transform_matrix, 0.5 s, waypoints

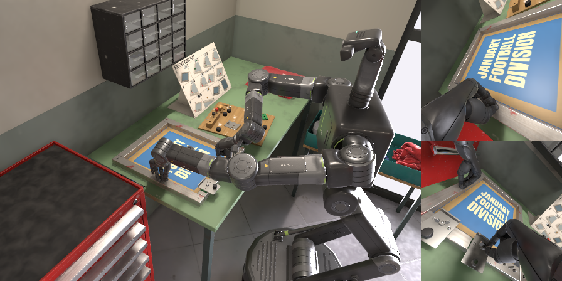R 434 -28 73, 0 0 -100, 94 -35 0, 0, tips 15 41 125, 16 55 125, 7 45 63, -10 43 56, -22 42 51. L 653 94 40, -7 15 -99, -49 86 16, 0, tips 12 -45 122, 21 -44 123, 5 -49 124, -12 -51 122, -28 -88 110. Base. Camera 336 986 975, 12 -78 -61, -98 -19 5
right matrix: 0.352 0.936 -0.004 0.434 0.936 -0.352 -0.002 -0.028 -0.004 -0.003 -1.000 0.073; gripper: 0.000; thumb: 0.015 0.041 0.125; index: 0.016 0.055 0.125; middle: 0.007 0.045 0.063; ring: -0.010 0.043 0.056; little: -0.022 0.042 0.051
left matrix: -0.868 -0.492 -0.071 0.653 -0.497 0.855 0.147 0.094 -0.011 0.163 -0.987 0.040; gripper: 0.000; thumb: 0.012 -0.045 0.122; index: 0.021 -0.044 0.123; middle: 0.005 -0.049 0.124; ring: -0.012 -0.051 0.122; little: -0.028 -0.088 0.110
base: 0.000 0.000 0.000

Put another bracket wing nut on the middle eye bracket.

right matrix: 0.352 0.936 -0.006 0.436 0.936 -0.352 -0.002 -0.027 -0.004 -0.004 -1.000 0.066; thumb: 0.017 0.049 0.122; index: 0.017 0.046 0.122; little: -0.021 0.041 0.052
left matrix: -0.867 -0.491 -0.086 0.650 -0.499 0.853 0.152 0.100 -0.001 0.175 -0.985 0.021; gripper: 0.001; thumb: 0.021 -0.082 0.098; index: 0.019 -0.027 0.113; middle: 0.005 -0.038 0.118; little: -0.027 -0.087 0.110
